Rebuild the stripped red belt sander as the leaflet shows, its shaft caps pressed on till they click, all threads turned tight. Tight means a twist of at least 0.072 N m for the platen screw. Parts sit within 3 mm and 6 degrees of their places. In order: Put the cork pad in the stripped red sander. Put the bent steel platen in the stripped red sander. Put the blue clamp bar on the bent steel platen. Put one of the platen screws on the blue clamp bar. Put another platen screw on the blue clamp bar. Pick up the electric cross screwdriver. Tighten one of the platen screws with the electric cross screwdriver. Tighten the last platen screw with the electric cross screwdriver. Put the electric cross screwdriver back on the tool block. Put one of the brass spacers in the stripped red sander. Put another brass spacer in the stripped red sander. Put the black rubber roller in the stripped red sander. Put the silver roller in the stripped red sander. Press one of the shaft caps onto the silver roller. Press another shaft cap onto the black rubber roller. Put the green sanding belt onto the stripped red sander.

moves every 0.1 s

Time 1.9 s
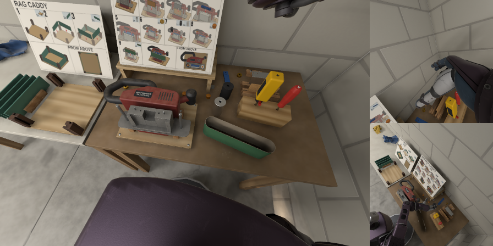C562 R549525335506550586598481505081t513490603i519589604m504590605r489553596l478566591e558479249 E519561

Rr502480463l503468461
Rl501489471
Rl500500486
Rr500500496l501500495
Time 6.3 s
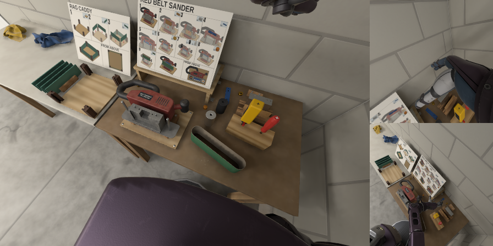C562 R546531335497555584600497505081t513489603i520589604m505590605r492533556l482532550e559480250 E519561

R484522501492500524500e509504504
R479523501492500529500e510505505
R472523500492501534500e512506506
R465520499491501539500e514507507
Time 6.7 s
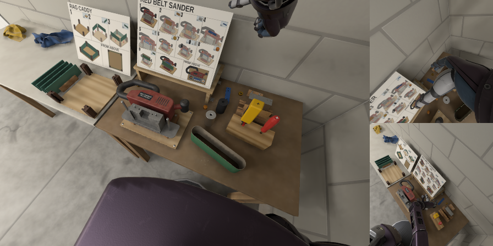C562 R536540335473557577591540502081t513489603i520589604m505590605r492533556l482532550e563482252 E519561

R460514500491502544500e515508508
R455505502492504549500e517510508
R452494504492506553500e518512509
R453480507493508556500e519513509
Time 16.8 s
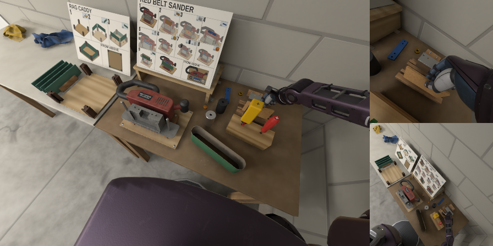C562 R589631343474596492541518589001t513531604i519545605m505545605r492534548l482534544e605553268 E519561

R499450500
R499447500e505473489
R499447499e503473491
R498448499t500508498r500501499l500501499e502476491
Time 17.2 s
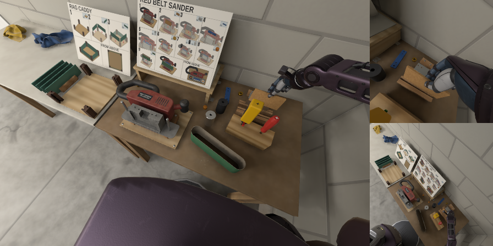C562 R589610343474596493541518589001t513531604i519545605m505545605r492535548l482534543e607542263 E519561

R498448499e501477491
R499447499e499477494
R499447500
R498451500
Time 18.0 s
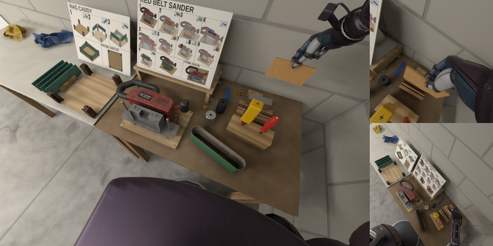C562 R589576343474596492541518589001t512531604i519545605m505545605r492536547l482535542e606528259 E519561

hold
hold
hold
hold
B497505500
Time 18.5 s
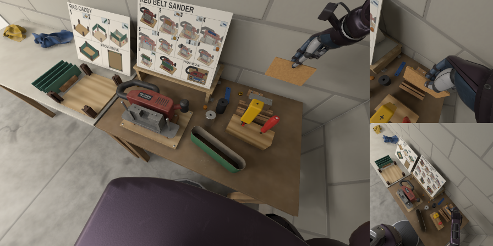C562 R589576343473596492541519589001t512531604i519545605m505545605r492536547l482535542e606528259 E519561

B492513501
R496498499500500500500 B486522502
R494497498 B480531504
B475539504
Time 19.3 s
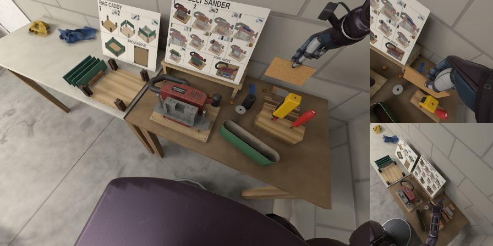C562 R588576343473596492541519589001t512531604i519545605m505545605r492536547l482535542e609528260 E519561

B462559506
B463558505
B464556505
B466552505
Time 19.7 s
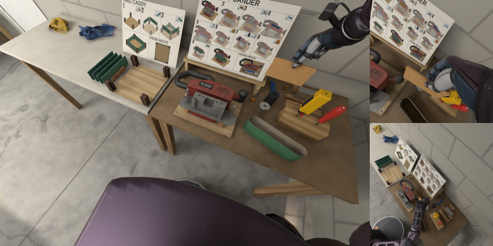C562 R589576343473596492541519589001t512531604i519545605m505545605r492536547l482535542e610528260 E519561

B470547505
B475540504
B479532504
B484524503
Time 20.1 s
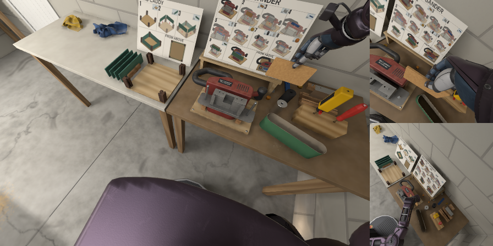C562 R589576343473596492541519589001t512531604i519545605m505545605r492536547l482535542e609528259 E519561

B490515502
hold
hold
hold
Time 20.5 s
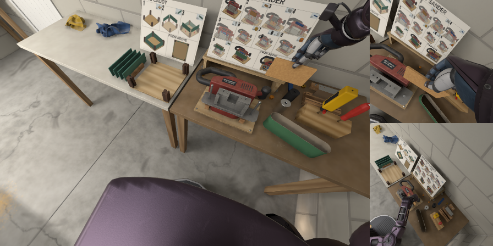C562 R589576343473596492541519589001t512531604i519545605m505545605r492536547l482535542e606528259 E519561

hold
hold
R494500499
R485507498501500499500
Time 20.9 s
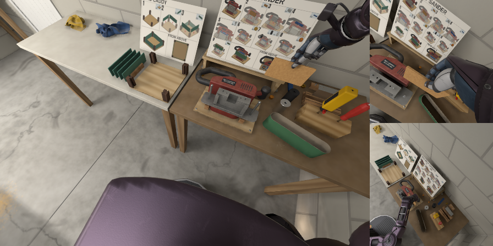C562 R588577343473596492541519589001t512531604i519545605m505545605r492536547l482535542e606528259 E519561

R472516498502500498500
R460522498503501497500
R453525498504501497500
R450526498504501497500e489499517
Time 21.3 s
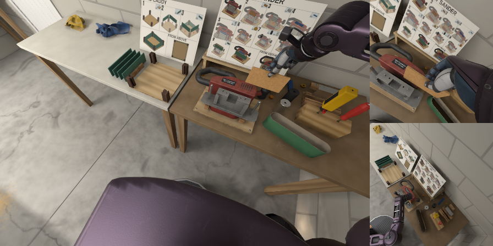C562 R572586343477597497543513590001t512531604i519545605m505545605r492536547l482535542e604529263 E519561

R451527497504500497500
R453526497504500497500
R458524497503501498500
R471520498502501499500t500509497m500496498r499501500
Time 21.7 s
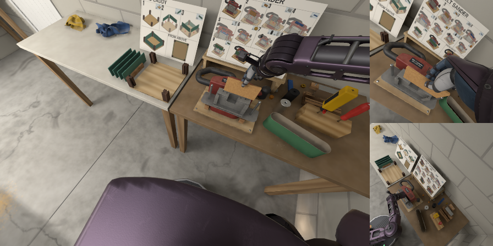C562 R554597342481598502544507590001t512531604i519545605m505545605r492536547l482535542e598531273 E519561

R485516499
R495512499
R498507499
R499503500
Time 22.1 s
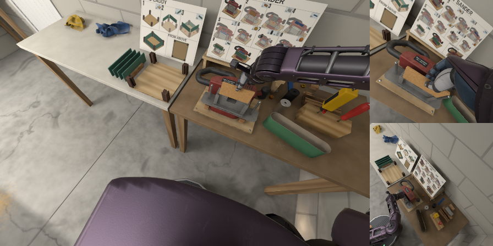C562 R552601342481598502544507590001t512531604i519545605m505545605r491536547l482535542e596534275 E519561

R498501500
hold
hold
hold
R500503500501501499500
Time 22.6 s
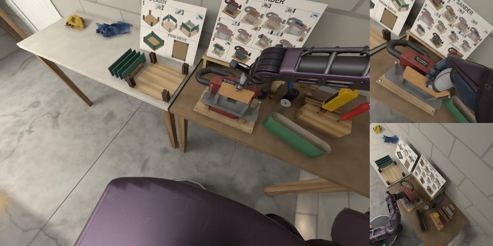C562 R552602342481598502544506590001t512531604i519545605m505545605r491536547l482535542e596534276 E519561

R501507501501502499500
R501508501e499502502
R501505502
R500502502
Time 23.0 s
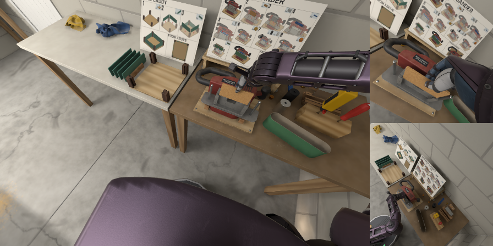C562 R553605343482598503545506589001t512531604i519545605m505545605r491536547l482535542e596535276 E519561

R499501501
R498500501500500499500
R498500500499500498500
R498501500
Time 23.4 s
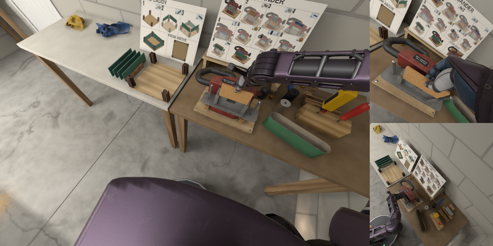C562 R553605343483599502546506589001t512531604i519545605m505545605r491536547l482535542e595535277 E519561

hold
R498500500500500498500
R498500500499500498500
R497501500499500498500
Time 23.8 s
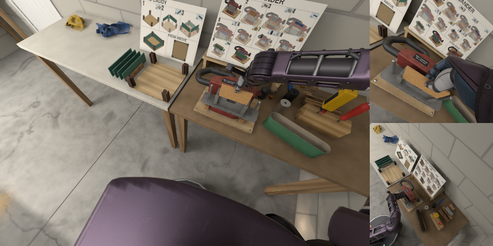C562 R552606344485599501546506589001t512531604i519545605m505545605r491536547l482535542e594535278 E519561

hold
R497500500
R497500501
R497500500
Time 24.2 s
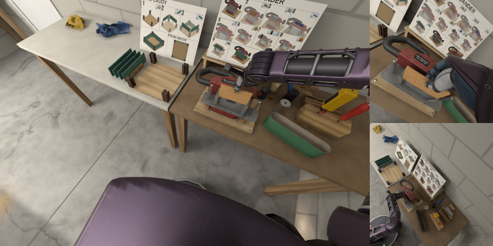C562 R552606344486599501546506589001t512531604i519545605m505545605r491536547l482535542e593535279 E519561

R497500500
R498500499
R499501499501500501500t501508497
R500501499501500502500
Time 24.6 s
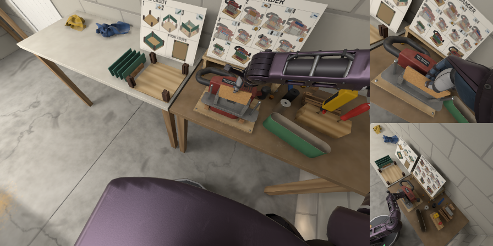C562 R552607344485599502546505589001t512531604i519545605m505545605r491536547l482535542e594536279 E519561

hold
R500500499501500501500
R499501499501500501500
R499501498
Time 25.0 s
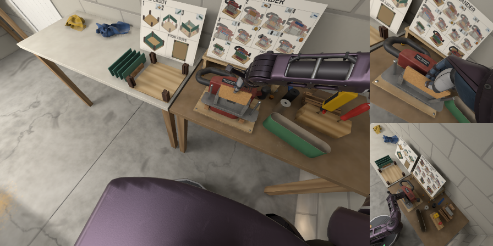C562 R552607344483599503546505589001t512531604i519545605m505545605r491536547l482535542e595537278 E519561

R499500499500500501500
R500500499
R499500499501500501500
R499500499
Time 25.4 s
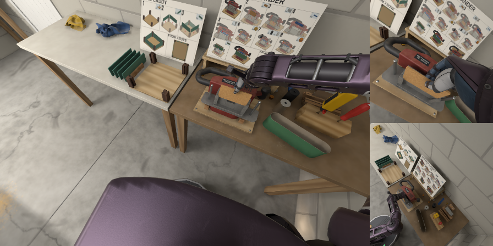C562 R552607344482598503545505589001t512531604i519545605m505545605r491536547l482535542e595537278 E519561

hold
hold
R499502498
R499505497
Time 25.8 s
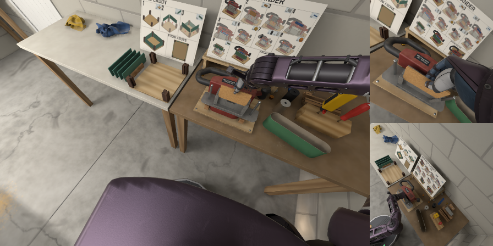C562 R552608343482598504545505589001t512531604i519545605m505545605r491536547l482535542e596538278 E519561

R499507497
R499509497
R499513498
R499517499e497507504
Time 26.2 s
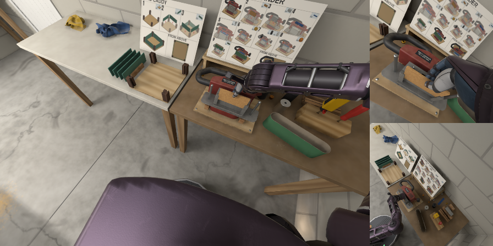C562 R552613343482598503545505589001t512531604i519545605m505545605r491536547l482535542e596540278 E519561

R499519500e498510504
R498519500e498512504
R499515499
R499511499
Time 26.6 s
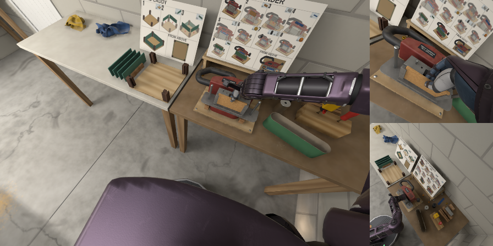C562 R552620343482598503545505589001t512531604i519545605m505545605r491536547l482535542e595544279 E519561

R499505499
hold
hold
R499502500
R499501500
hold
R499500500
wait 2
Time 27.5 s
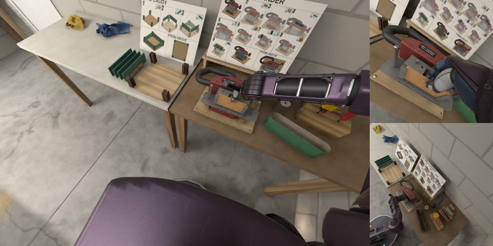C562 R552620343482598504546505589002t512531604i520545605m505544605r491536547l482535542e595545280 E519561

hold
Rt501504499i500498499m500498499
Rt500499500i500499500m500500499
Rt500498500i500502500m500502500
Rt500496500i500504500m500505500
Rt500494500i500509500m500511500r500500501l500500501
Rt500495500m500512500r500498505l500498504
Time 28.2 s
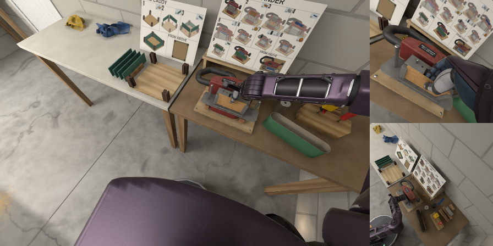C562 R552620343482598504545505589011t512526604i520551605m505547604r491536548l482535543e595545280 E519561

Rt500498500i500505500m500513500r500499503l500499503
Rm500513501r500498505l501499505
R501493502m500513502r500499504
R501478502m500514503l501499503
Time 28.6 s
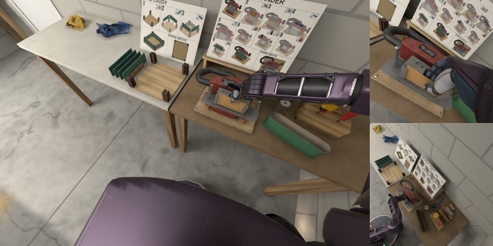C562 R552618343482598504546505589018t512525604i520554605m505556604r491534554l482533548e595545280 E519561

R500467502m500512503
R499464500m500498501r500500501l500500501e501475494
R498472499m500493500l500500501
R498485499
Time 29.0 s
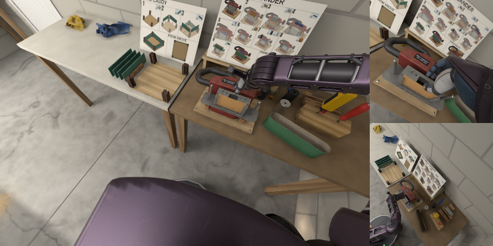C562 R552606343482598504546505589018t512525604i520554605m505557605r491534555l482533550e596536277 E519561

Rm500496500
hold
hold
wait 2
Rt500496501i500505501m500497498
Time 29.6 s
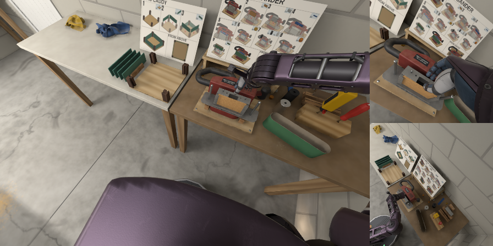C562 R552606343482598504546505589017t512525604i520554605m505554605r491534555l482533550e596536277 E519561

Rt500486503i498517503m499487488
Rt500474501i498528501m499482473
Rt500470498i495528497m500488466
Rt501478497i495518496m501495471
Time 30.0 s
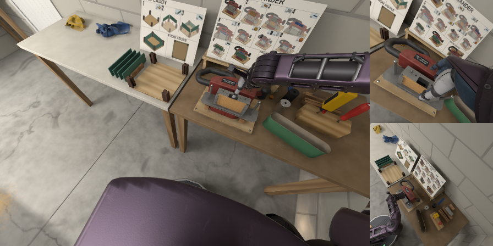C562 R552606343482598504546505589050t512497605i516583606m504537573r491534555l482533550e596536277 E519561

Ri495508497
Rt500495499m501500493
Ri499502499
Rm500500499
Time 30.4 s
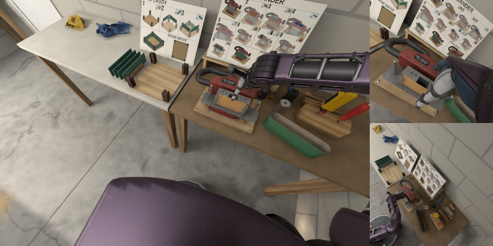C562 R552606343482598504545505589060t513489603i513587605m505537563r491534555l482533550e596536277 E519561

B504495499
B510487498
B517478497
B524470496
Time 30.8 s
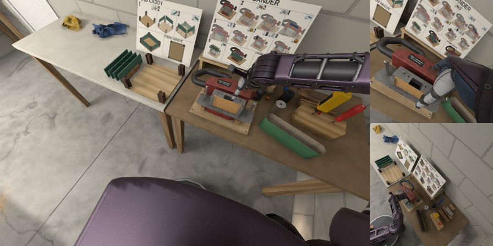C562 R553605343482598504546505589060t512489603i513586605m505537562r491534555l482533550e595536277 E519561

B531462494
B535456493
B539451493
B542448492
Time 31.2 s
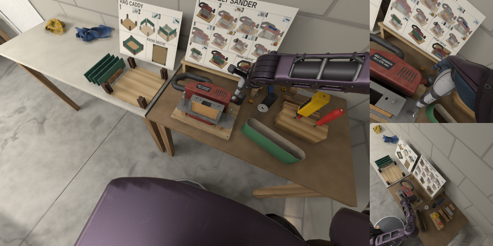C562 R552605343482598504546505589060t512489603i513586605m505537562r491534555l482533550e593536276 E519561

B543446492
B542446492
B541448492
B538453493
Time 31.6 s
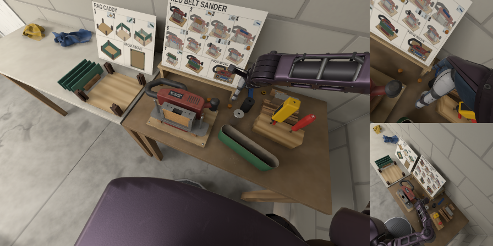C562 R552606343481598504546505589060t512489603i513586605m505537562r491534555l482533550e592536276 E519561

B534458494
B528464495
B523471495
B516480497
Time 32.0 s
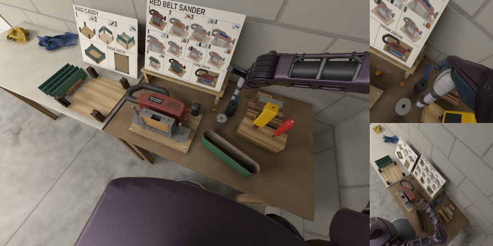C562 R551606342481598504545505589060t512489603i513586605m505537562r491534555l482533550e593536276 E519561

B509489498
hold
hold
hold
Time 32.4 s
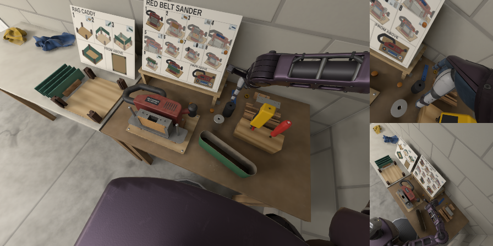C562 R552605343482598504545505589060t512489603i513586605m505537562r491534555l482533550e596536277 E519561

hold
hold
hold
R498499499
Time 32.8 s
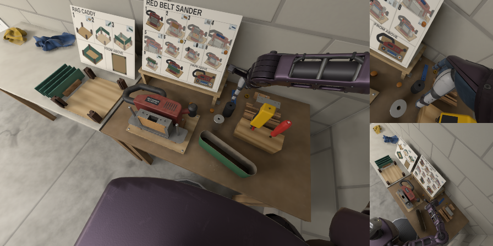C562 R552606343482598504546505589060t512489603i513586605m505537562r491534555l482533550e596536277 E519561

hold
hold
hold
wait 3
R513505501502500501500t500513501i500491500
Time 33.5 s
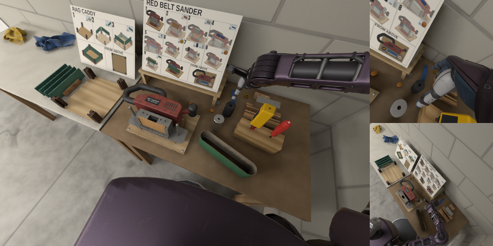C562 R552606343482598504546505589060t512489603i513586605m505537562r491534555l482533550e596536277 E519561

R528511503503499502500t500517501i500487500
R542516504504499504500i500488500
R547517505505499505500t500505500i500496500e521516476
R549517505506499505500t501519499i501481499m500500498r500500499l500500499e519516476
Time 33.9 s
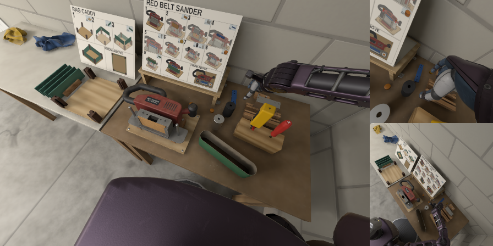C562 R567611345477597508544503590037t512505604i513574605m505537562r491534555l482533550e603541269 E519561

R550516506507499505500t500502500i500498500m500499500r500500501l501500500e516515478
R551516506507499505500m500500501
R550516505506498505500m500500501r500500501l500500501e510517484
R549519505506498505500t500496500e507519489
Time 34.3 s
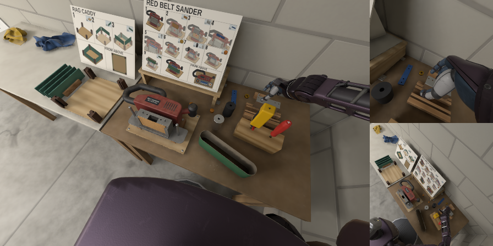C562 R589618347469594516542498591032t512509604i513571605m505536563r491534556l482533550e609548261 E519561

R547520505505499504500e503521494
R542522506505500503500e500527498
R536523508504500502500
R522521507
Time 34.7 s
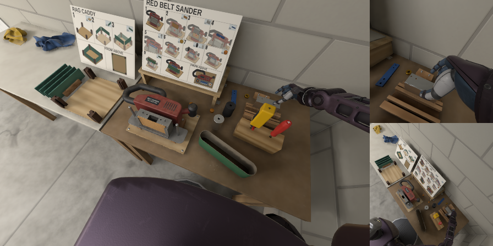C562 R606628350464591522542495591034t513507604i513571605m505536562r491534556l482533550e609559260 E519561

R506517505501499500500
R496511504
R495506503
hold
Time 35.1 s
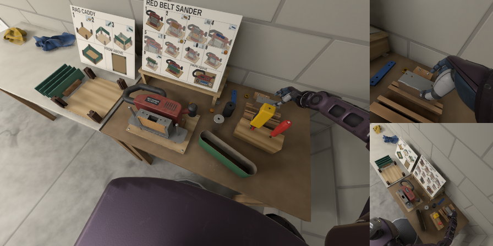C562 R608633352463590522541494591034t513507604i513571605m505536562r491534556l482533550e607566261 E519561

R498500501
R499500500
hold
hold
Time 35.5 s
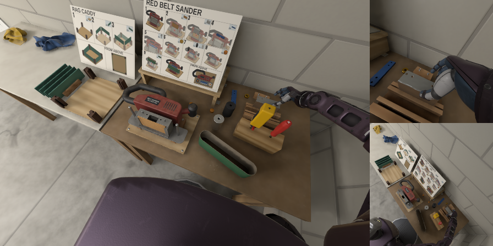C562 R608634353463590522541494591034t513507604i513571605m505536562r491534556l482533550e606567262 E519561

hold
R494505500
R491511501t500502500i500498500
R491513501t500508500i500493500m500500499r500500499l501500499
R493510501t500502500i500498500m500501500l501500500
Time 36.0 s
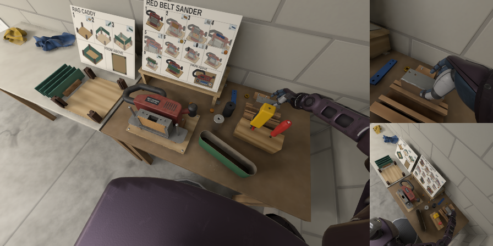C562 R606637353463590522541494591031t513509604i513569605m505536562r491534556l482533550e605569263 E519561

R495506501m500501500
R497504500m500500501
R497502500
Rt500499500i500501500
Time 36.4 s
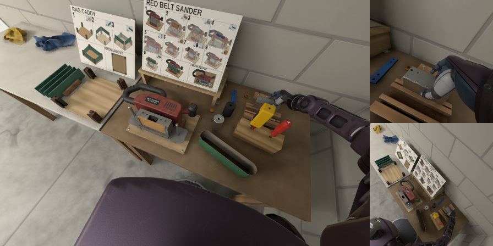C562 R605640354463590522541494591031t513510604i513569605m505537563r491534555l482533550e604570264 E519561

hold
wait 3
Rt500505500i500495500
hold
Rt500505500i500495500
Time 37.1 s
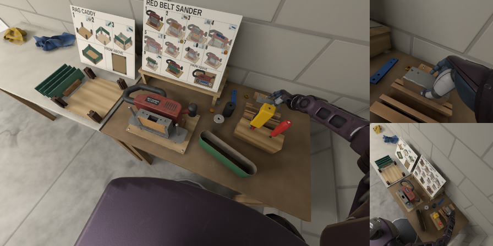C562 R604640354463590522541494591027t513512604i513566605m505537563r491534555l482533550e604570264 E519561

Rt500503500i500497500m500500499
Rt501508499i501493499m500500497r500500498l500500498
hold
Rt500508499i500493499m500500497r500500497
Ri500493499m500500497l501500498
Rr500500498
Rm500500497r500500498l501500498
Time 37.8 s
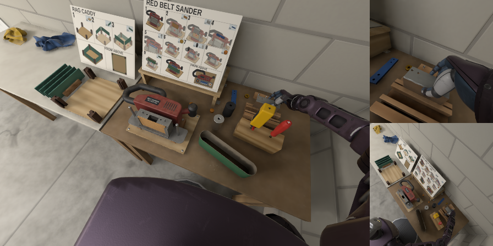C562 R604640354463590522541494591023t512515604i513563605m505537557r492534551l483533547e604570264 E519561

hold
Rm500500497r500500498l500500498
hold
R499498499t501509499i501491499r500501498l500501499
R499495499t501515497i502486497m500501499l500501499
R499492499t501517497i502484497m500501499
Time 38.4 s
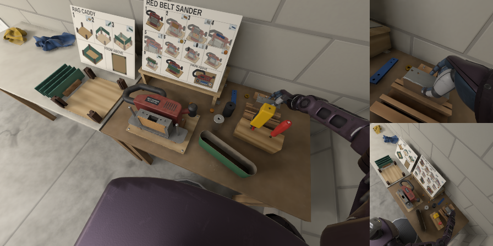C562 R604639354463590522541494591023t512515604i513563605m505537554r492534549l482534545e604570264 E519561

R498490499r500501499l500501499
R499489499t501512498i501489498m500500499l500501499
R499490500t501508499i501492499r500501499
R499492499t500505499i500494499
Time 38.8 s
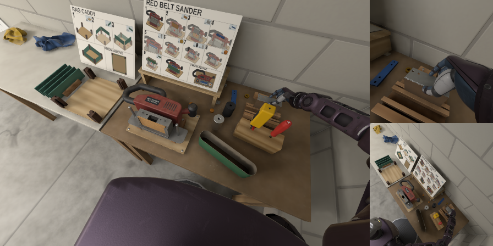C562 R605636354463590522541494591018t512518604i513561605m505538553r492535548l482535543e605567264 E519561

Rt501503499i500496499m500500501r500501500
R499496499t501502499i500497499m500499502r500500502l500499501
R498499499t500494501i499506501m500497507r500498507l501498506
Rm500498507
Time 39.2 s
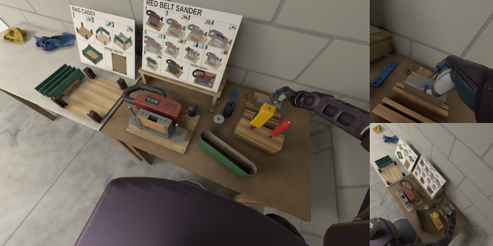C562 R605634354463590522541494591015t513520604i513558605m505536556r492535550l482534545e606566263 E519561

Rm500500506
Ri500502500m500502503
Rm500501501r500500501l500500501
Rm500501501
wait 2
